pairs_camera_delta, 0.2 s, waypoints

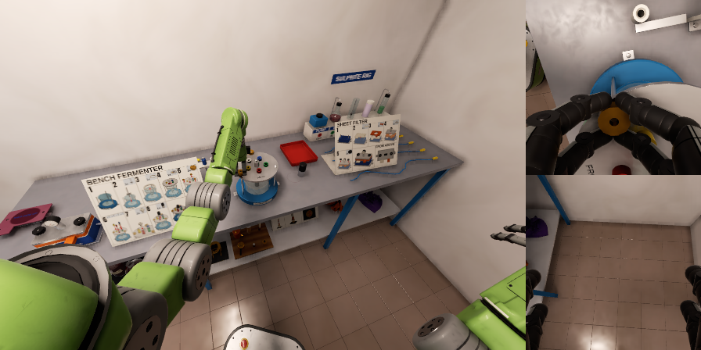R 680 204 444, 53 42 74, 39 65 -65, 126, tips 18 -74 147, 18 74 147, -18 74 147, -18 -74 147. L -100 -15 818, 0 71 71, -10 -70 70, 2, tips 19 9 146, 18 -9 146, -18 -8 146, -18 8 146. Base. Camera 1578, 0 -71 -70

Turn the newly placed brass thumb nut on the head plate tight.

R: position x=+0 y=+0 z=+0 rotation rx=+0.0 ry=+0.0 rz=+0.0 thumb thumb_x=+0 thumb_y=+0 thumb_z=+0 index index_x=+0 index_y=+0 index_z=+0 middle middle_x=+0 middle_y=+0 middle_z=+0 ring ring_x=+0 ring_y=+0 ring_z=+0 | L: position x=-1 y=+0 z=+1 rotation rx=+0.0 ry=+21.2 rz=+21.2 grip=-1 thumb thumb_x=-1 thumb_y=+0 thumb_z=+0 index index_x=+0 index_y=+1 index_z=+0 middle middle_x=+0 middle_y=-1 middle_z=+0 ring ring_x=+0 ring_y=+0 ring_z=+0 | base forward=+0 left=+0 turn_left=+0.0
